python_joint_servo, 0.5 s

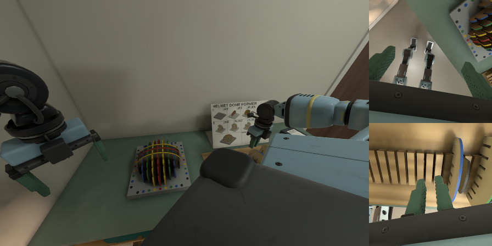R joints 84 124 -90 109 96 -69 7, 152 -650 169, 0 0 -100, -38 -93 0, 16. L joints 115 6 -78 86 -81 104 -98, 431 -31 358, 0 0 -100, 0 -100 0, 110. Torso joints 484. Base. Head -49 34. Camera 115 -66 624, 54 -62 -56, -75 -66 0
right.servo_j([1.469, 2.161, -1.574, 1.909, 1.668, -1.208, 0.117])
right.gripper.move(0.016)
left.servo_j([2.011, 0.110, -1.355, 1.503, -1.414, 1.812, -1.711])
left.gripper.move(0.110)
torso.move(0.484)
base.move(0.000, 0.000, 0.000)
head.move(-0.851, 0.600)

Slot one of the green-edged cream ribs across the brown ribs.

right.servo_j([1.489, 2.256, -1.697, 1.673, 1.758, -1.161, 0.022])
left.servo_j([2.010, 0.110, -1.356, 1.501, -1.415, 1.811, -1.712])
